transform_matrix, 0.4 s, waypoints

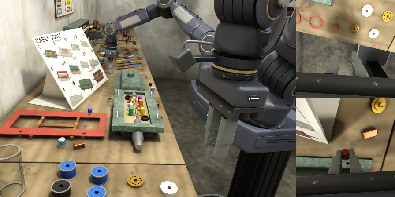R 465 -575 45, 0 0 -100, -1 -100 0, 15. L 392 433 217, -1 0 -100, 0 -100 0, 23. Base. Camera 601 729 427, -25 -89 -38, -97 24 9
right matrix: 1.000 -0.014 -0.002 0.465 -0.014 -1.000 -0.001 -0.575 -0.002 0.001 -1.000 0.045; gripper: 0.015
left matrix: 1.000 0.000 -0.006 0.392 0.000 -1.000 0.002 0.433 -0.006 -0.002 -1.000 0.217; gripper: 0.023
base: 0.000 0.000 0.000

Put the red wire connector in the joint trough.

right matrix: 0.941 0.339 -0.004 0.454 0.339 -0.941 -0.002 -0.434 -0.005 0.000 -1.000 0.078; gripper: 0.007
left matrix: 1.000 0.000 -0.006 0.392 0.000 -1.000 0.001 0.434 -0.006 -0.001 -1.000 0.217
